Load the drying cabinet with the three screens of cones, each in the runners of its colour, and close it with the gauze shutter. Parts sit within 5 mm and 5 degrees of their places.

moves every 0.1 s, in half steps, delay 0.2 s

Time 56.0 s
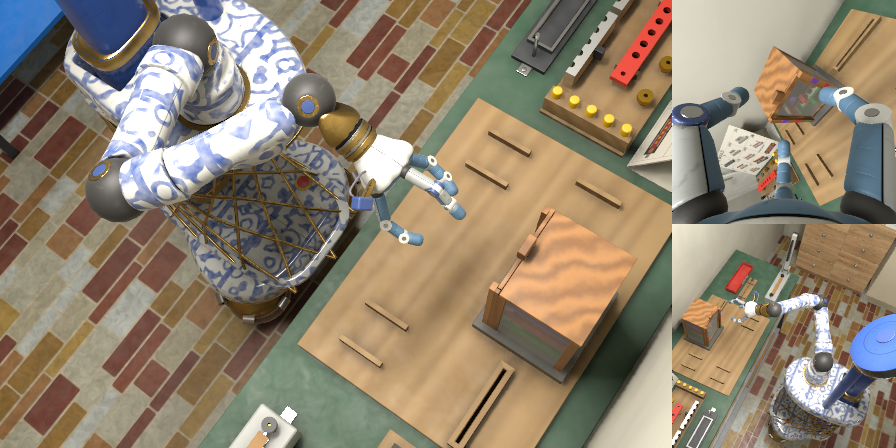C568 R508786365570553452459585533088t500448646i545526647m455526647e389777375

done
